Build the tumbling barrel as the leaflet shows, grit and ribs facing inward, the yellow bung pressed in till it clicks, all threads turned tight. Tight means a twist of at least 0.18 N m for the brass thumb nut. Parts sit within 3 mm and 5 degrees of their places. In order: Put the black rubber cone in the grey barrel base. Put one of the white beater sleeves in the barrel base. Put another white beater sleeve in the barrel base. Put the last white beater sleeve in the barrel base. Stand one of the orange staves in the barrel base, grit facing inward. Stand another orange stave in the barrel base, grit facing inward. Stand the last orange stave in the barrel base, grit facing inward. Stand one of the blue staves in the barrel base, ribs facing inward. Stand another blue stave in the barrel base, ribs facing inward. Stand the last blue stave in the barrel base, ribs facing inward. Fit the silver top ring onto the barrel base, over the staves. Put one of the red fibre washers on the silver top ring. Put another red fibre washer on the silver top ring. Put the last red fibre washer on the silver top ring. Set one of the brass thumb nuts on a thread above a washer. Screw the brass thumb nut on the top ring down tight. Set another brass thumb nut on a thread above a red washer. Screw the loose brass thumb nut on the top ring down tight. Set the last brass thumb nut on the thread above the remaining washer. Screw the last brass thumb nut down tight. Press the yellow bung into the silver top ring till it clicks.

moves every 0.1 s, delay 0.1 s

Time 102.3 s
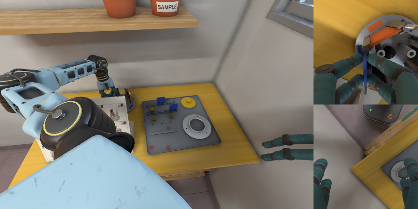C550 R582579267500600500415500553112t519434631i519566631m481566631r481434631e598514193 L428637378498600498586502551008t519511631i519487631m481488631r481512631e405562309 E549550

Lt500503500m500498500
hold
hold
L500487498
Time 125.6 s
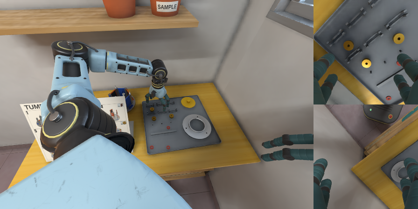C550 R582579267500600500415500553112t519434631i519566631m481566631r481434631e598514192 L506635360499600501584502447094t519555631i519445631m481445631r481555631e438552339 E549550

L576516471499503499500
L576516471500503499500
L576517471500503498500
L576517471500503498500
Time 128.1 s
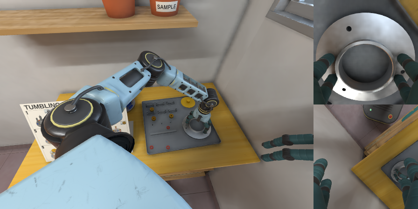C550 R582579267500600500415500553112t519434631i519566631m481566631r481434631e597514192 L557657341500600500580500440094t519555631i519445631m481445631r481555631e491564339 E549550

hold
hold
hold
L499500500
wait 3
L499499499t499496500i500505500m500505500r500495500
hold
Lt500496500i500505500m500505500r500495500
Lt500496500i500505500m500505500r500495500
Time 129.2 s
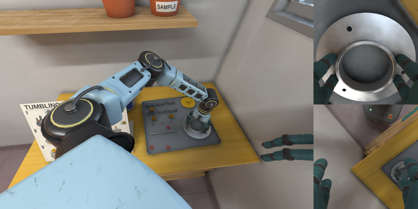C550 R582579267500600500415500553112t519434631i519566631m481566631r481434631e597514192 L557657341500600500580500440084t519550631i519450631m481450631r481550631e491564339 E549550

Lt500496500i500505500m500505500r500499500
Lt500496500i500501500m500501500
Lt500496500i500508501m500508501r500491501
Lt500484500i500526499m500526499r500472499
Lt500473498i500542494m500542494r500457494
Lt500470497i500546491m500546491r500453491
L499498499
L499489499
L496478500t499472497
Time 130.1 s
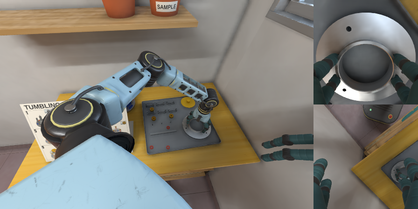C550 R582579267500600500415500553112t519434631i519566631m481566631r481434631e597514192 L557657341500600500580500440078t519547631i519453631m481453631r481548631e491564339 E549550

L484467505500496499500
L467462511500492499500
L449463518500489500500
Re500501503 L436466523500487500500e437477514
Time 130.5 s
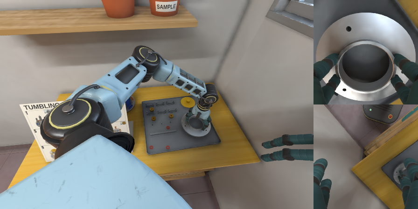C550 R582579267500600500415500553112t519434631i519566631m481566631r481434631e597514192 L552649343501600500583499444078t519547631i519453631m481453631r481548631e480557343 E549550

L428471526500486501500
L425474527500485501500
L424476527500484501500
L423478527500484501500
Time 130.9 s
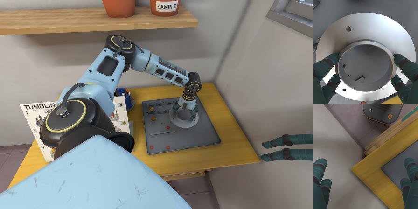C550 R582578267500600500415500553112t519434631i519566631m481566631r481434631e597514192 L531640351501600500590499456078t519547631i519453631m481452631r481548631e458552344 E549550

L422479527500485501500
L422480526500485501500
L422481526500485501500
L422481526500484501500
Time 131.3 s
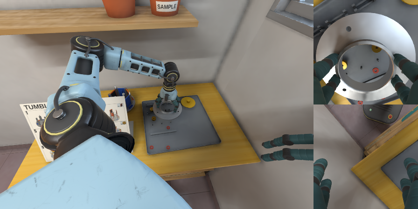C550 R582578267500600500415500553112t519434631i519566631m481566631r481434631e598514192 L508634360501600501596499471078t519547631i519453631m481452631r481548631e436553338 E549550

L422482527500484501500
L422482528500485501500
L421483528500485501500e459515465
L421484528500485501500e464514466
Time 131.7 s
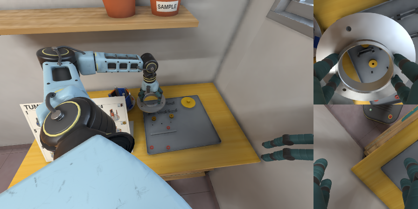C550 R582578267500600500415500553112t519434631i519566631m481566631r481434631e598514192 L485629369501600500599499487078t519547631i519453631m481452631r481548631e419557327 E549550

L421484527500484500500e471514469
L421486527500484501500e477511473
L423487527500485501500e482508477
L426489525500486501500e487507482
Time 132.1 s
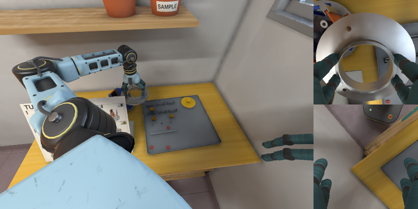C550 R582578267500600500415500553112t519434631i519566631m481566631r481434631e598514192 L462624377501600500600499503078t519547631i519453631m481452631r481548631e411561318 E549550

L437493521500488501500
L450496516500490501500
L468498509
hold
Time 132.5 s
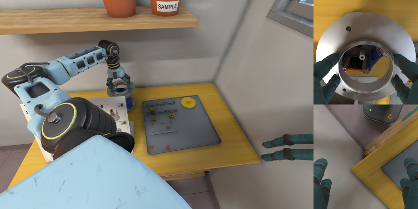C550 R582578267500600500415500553112t519434631i519566631m481566631r481434631e598514192 L443623384501600500599499516078t519547631i519453631m481452631r481548631e409562315 E549550

hold
hold
L499498499
hold
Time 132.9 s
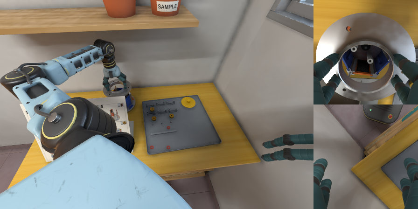C550 R582578267500600500415500553112t519434631i519566631m481566631r481434631e598514192 L440623385500600500598500517078t519547631i519453631m481452631r481548631e409562315 E549550

L500499499
L500505499
L501510499
L500514498499500500500
L500514498
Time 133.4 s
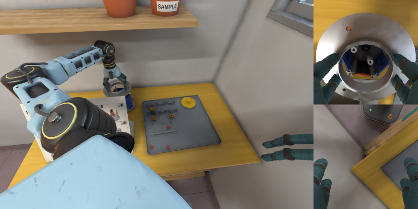C550 R582578267500600500415500553112t519434631i519566631m481566631r481434631e598514192 L440625385500600500599500517078t519547631i519453631m481452631r481548631e409562316 E549550

L500510498
hold
hold
Li501545490m501545490r501455490
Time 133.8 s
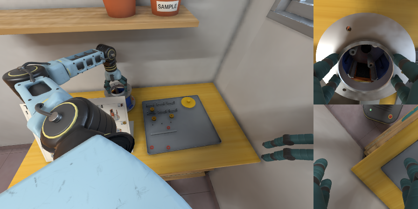C550 R582578267500600500415500553112t519434631i519566631m481566631r481434631e598514192 L440629385500600499598500517078t519547631i519453631m481452631r481548631e410562316 E549550

Li501545490m501545490r501455490
Li501545490m501545490r501455490
Li501545491m501545491r501455491
Li501545491m501545491r501455491
Li501545490m501545490r501455490
L501497498i501545490m501545490r501455490
Li501545490m501545490r501455490
Li501545491m501545491r501455491
Li501545491m501545491r501455491
Li501545491m501545491r501455491
Li501545490m501545490r501455490
Li501545490m501545490r501455490
L500498498i501545491m501545491r501455491
L499499498i501545491m501545491r501455491
L499501498i501545491m501545491r501455491
L499503498i501545490m501545490r501455490
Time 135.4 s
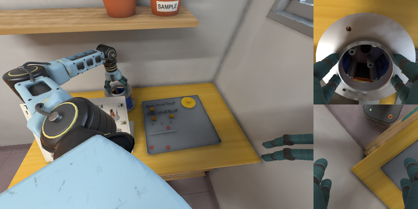C550 R582578267500600500415500553112t519434631i519566631m481566631r481434631e598514192 L441629385500600499598500517078t519547631i519453631m481452631r481548631e410562316 E549550

L500505498i502545490m502545490r502455490
L500506498i502545491m502545491r502455491
L500506498i502545491m502545491r502455491
L500506498i502545491m502545491r502455491
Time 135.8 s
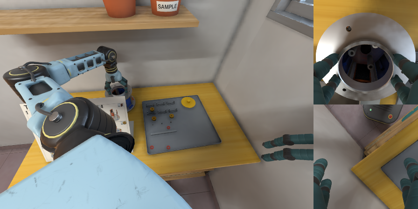C550 R582578267500600500415500553112t519434631i519566631m481566631r481434631e598514192 L441631385500600499599500517078t519547631i519453631m481452631r481548631e410561316 E549550

L500506498i502545490m502545490r502455490
L500506498i502545490m502545490r502455490e501504500
L499506498i502545491m502545491r502456491e501505500
L499505499i502545491m502545491r502456491e501504500
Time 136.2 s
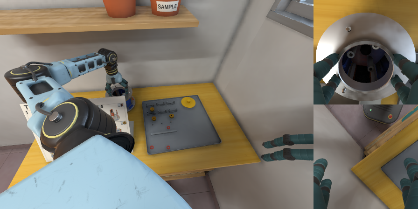C550 R582578267500600500415500553112t519434631i519566631m481566631r481434631e598514192 L441634385500600499599500517078t519547631i519453631m481452631r481548631e410562317 E549550

Li502545491m502545491r502456491e501500501
L500501499i502545491m502545491r502455491
L500498498i502545491m502545491r502456491
Li502545491m502545491r502456491
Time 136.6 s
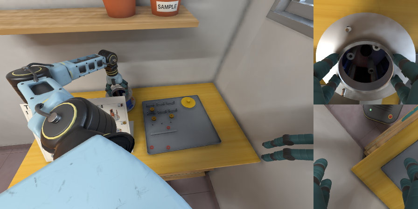C550 R582578267500600500415500553112t519434631i519566631m481566631r481434631e598514192 L440635385500600499599500517078t519547631i519453631m481452631r481548631e410562317 E549550

Li502545491m502545491r502456491
Li502545491m502545491r502456491
Li502545491m502545491r502456491
Li502545491m502545491r502456491
L500499498t499474498i502541492m502541492r502459493
Lt499488500i501519499m501519499r501481499
Lt500501500i500499500m500499500r500501500
Lt500503500i500498500m500498500r500503500
Lt500504500i500496500m500496500r500504500
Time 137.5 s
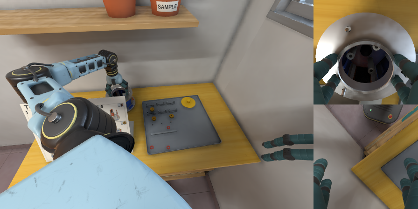C550 R582578267500600500415500553112t519434631i519566631m481566631r481434631e598514192 L440635385500600499599500517083t519549631i519450631m481450631r481550631e410562317 E549550

Lt500506500i500495500m500495500r500505500
L500499499i500494500m500495500r500505500
Lt500503500i500498500m500498500r500502500
L500498499
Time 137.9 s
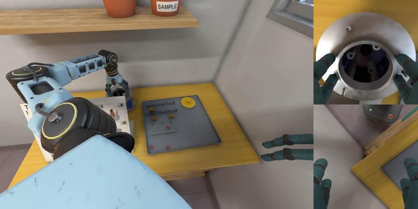C550 R582578267500600500415500553112t519434631i519566631m481566631r481434631e598514192 L440635385500600499598500517093t519555631i519445631m481446631r481555631e410562317 E549550

L500490499t500499500
L500479499
L500477498
hold
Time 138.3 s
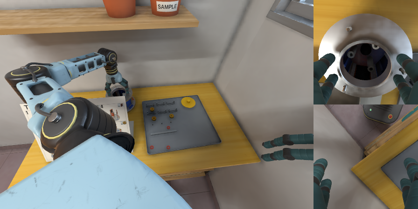C550 R582578267500600500415500553112t519434631i519566631m481566631r481434631e598514192 L441631385500600499598500517092t519554631i519446631m481446631r481554631e410562316 E549550

L500491498
hold
hold
hold
L512495495500493500500t499497500i500502500m500502500r500498500
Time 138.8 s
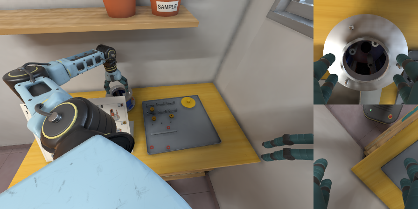C550 R582578267500600500415500553112t519434631i519566631m481566631r481434631e598514192 L440629385500600499598500517092t519554631i519446631m481446631r481554631e410562316 E549550

L525493490500484500500t499487500i500512500m500511500r500488500
L544494481500472500500t500487500m500511500e504501505
L559499473500462500500t500488500i500511500m500511500r500489500e505501506
L568504465500456500500t500488500i500511500m500511500r500489500e508500510
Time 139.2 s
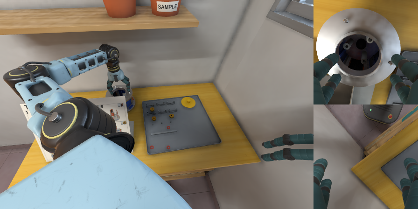C550 R582578267500600500415500553112t519434631i519566631m481566631r481434631e598514192 L449627382500600499594500534070t518542631i519456631m481455631r481545631e411562317 E549550

L570509458500452500500t500488500i500512500m500511500r500489500e510497513
L568512451500451500500t500488500i500512500m500512500r500488500e511496514
L564515445500450499500t500488500i500512500m500512500r500488500
L559517440500450499500t500488500i500512500m500512500r500488500
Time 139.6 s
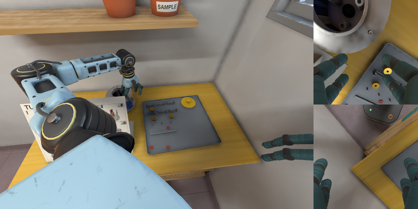C550 R582578267500600500415500553112t519434631i519566631m481566631r481434631e598514192 L469630370499600500567500575044t518528631i519468631m481467631r481533631e413561321 E549550

L554519434500450499500t500488500i500513500m500513500r500487500
L547520429500450499500t500495500i500512500m500513500r500487500
L541521425500450499500t500496500i500506500m500506500r500494500
L534521422499450499500i500505500m500506500r500494500
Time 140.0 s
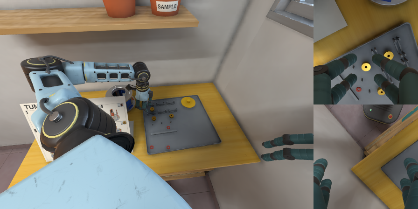C550 R582578267500600500415500553112t519434631i519566631m481566631r481434631e598514193 L486636351500600501520499598018t518516631i519482632m481482632r481518632e418559326 E549550

L527522420499450499500t500494498i500507497m500507497r500493497
L520523420499451499500t500499499i500502499m500502499r500498499
L515523422499453499500t500501500m500501500
Re500499500 L509522433499460499500t500502501i500499501m500499501r500501501e531507520
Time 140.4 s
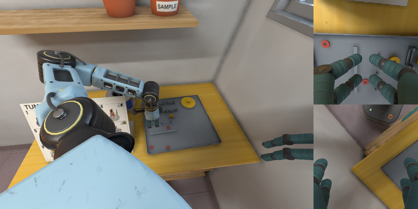C550 R582578267500600500415500553112t519434631i519566631m481566631r481434631e598514193 L494643328499600501469498595010t518513630i519487630m481487630r481513630e426557333 E549550

L506519448499469499500i500499501
L503513466499480500500
hold
hold
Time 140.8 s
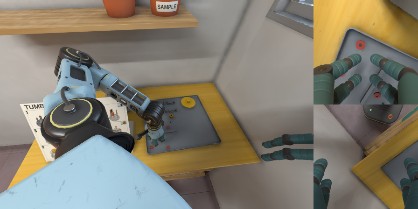C550 R582579267500600500415500553112t519434631i519566631m481566631r481434631e597514193 L497648313499600501440499580013t518514631i519485631m481486631r481514631e433560337 E549550

hold
L499500498
hold
L499501499
L499508499500500499500
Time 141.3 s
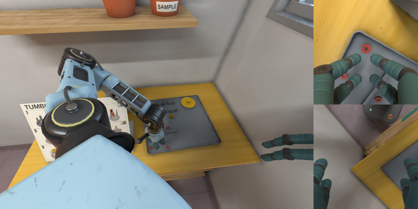C550 R582578267500600500415500553112t519434631i519566631m481566631r481434631e597514193 L497649312499600500438499579013t518514631i519485631m481486631r481514631e433560337 E549550

L498516499
L498521499
L499521499
L499519499e506509502
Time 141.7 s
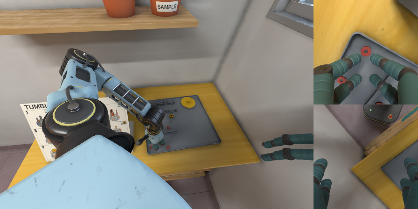C550 R582578267500600500415500553112t519434631i519566631m481566631r481434631e597514193 L496654312500600500438500579013t518514631i519485631m481486631r481514631e435561338 E549550

L500516499
L499511499
hold
hold
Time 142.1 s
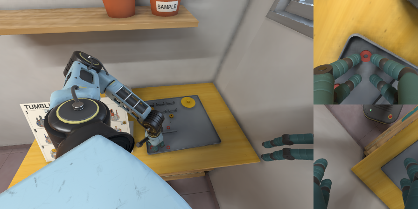C550 R582578267500600500415500553112t519434631i519566631m481566631r481434631e597514193 L496658312500600500438500579013t518514631i519485631m481486631r481514631e436564338 E549550

hold
L500500499
hold
Lt500495500i500505500m500505500r500495500
hold
Lt500495500i500505500m500505500r500495500
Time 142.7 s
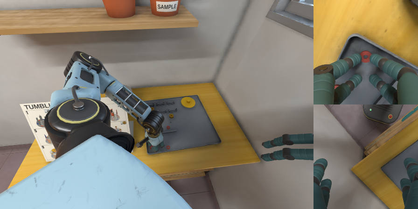C550 R582578267500600500415500553112t519434631i519566631m481566631r481434631e597514193 L496659312500600500438500579007t518511631i519488631m481489631r481511631e436564338 E549550

Lt500495500i500505500m500505500r500495500
Lt500495500i500505500m500505500r500495500
Lt500501500i500505500m500505500r500495500
Lt500497498i500505498m500503498r500497498
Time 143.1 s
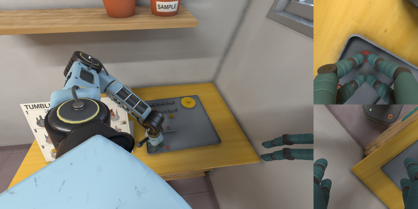C550 R582578267500600500415500553112t519434631i519566631m481566631r481434631e597514193 L496658312500600500438500579002t518509632i519491632m481493632r481507632e436564338 E549550

Lt500493496i500510495m500508495r500492495
L499500499m500509495r500491495
L499495499i500510495m500508496r500492496
L500488500
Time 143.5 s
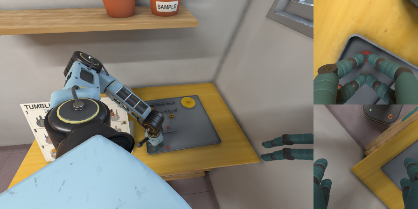C550 R582578267500600500415500553112t519434631i519566631m481566631r481434631e597514193 L496658312500600500438500579002t519509631i519491631m481494630r481506630e436564338 E549550

L501479507500499500500
L502473517500497500500
L502471537500495500500
L502472555500493500500
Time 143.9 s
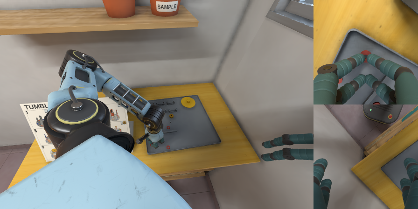C550 R582578267500600500415500553112t519434631i519566631m481566631r481434631e597514193 L497652317500600500437500577002t519509631i519491631m481494630r481506630e432561336 E549550

L499474569500492500500
L496475576500492500500
L489475577500491500500
L482474576500491500500
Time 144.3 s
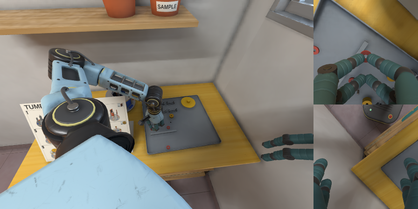C550 R582578267500600500415500553112t519434631i519566631m481566631r481434631e598514193 L496644339500600500431500572002t519509631i519491631m481494630r481506630e426557333 E549550

L473473573501491500500
L463473568501491500500
L453474561501491500500
L444475554501491500500
